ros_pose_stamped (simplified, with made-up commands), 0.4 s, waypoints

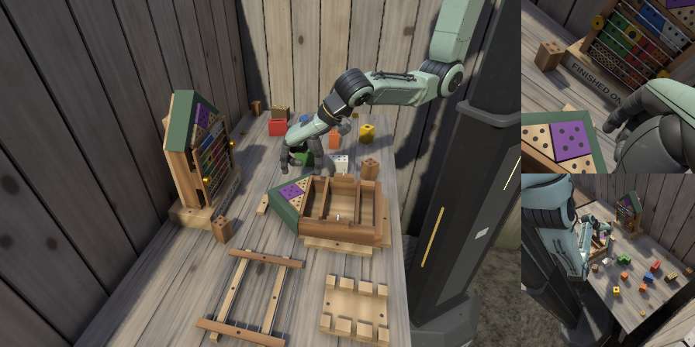R 93 471 133, 0 0 -100, 63 78 0, 52, tips 19 12 151, 27 103 153, 7 63 132, -13 48 80. Base. Camera -517 806 637, 76 -26 -59, -39 -92 -10
pose: {position: {x: 0.0930, y: 0.4714, z: 0.1329}, orientation: {x: 0.334, y: 0.943, z: 0.000, w: 0.001}}
gripper: {position: 0.0521}
thumb: {thumb_x: 0.0191, thumb_y: 0.0120, thumb_z: 0.1511}
index: {index_x: 0.0275, index_y: 0.1028, index_z: 0.1529}
middle: {middle_x: 0.0067, middle_y: 0.0634, middle_z: 0.1320}
ring: {ring_x: -0.0132, ring_y: 0.0482, ring_z: 0.0798}
base: {forward: 0.0000, left: 0.0000, turn_left: 0.000}

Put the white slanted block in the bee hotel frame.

gripper: {position: 0.0801}
thumb: {thumb_x: 0.0191, thumb_y: -0.0131, thumb_z: 0.1471}
index: {index_x: 0.0205, index_y: 0.1248, index_z: 0.1479}
middle: {middle_x: 0.0077, middle_y: 0.0522, middle_z: 0.0910}
ring: {ring_x: -0.0132, ring_y: 0.0482, ring_z: 0.0799}
